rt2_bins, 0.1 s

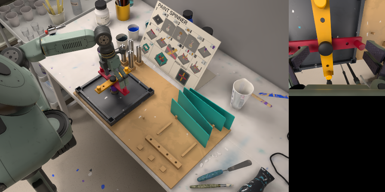R 599 157 132, 2 -21 -98, 7 -98 21, 120. Camera 146 -634 1195, 37 48 -80, 78 -62 -1

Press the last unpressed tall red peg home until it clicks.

0 128 128 130 129 129 128 0
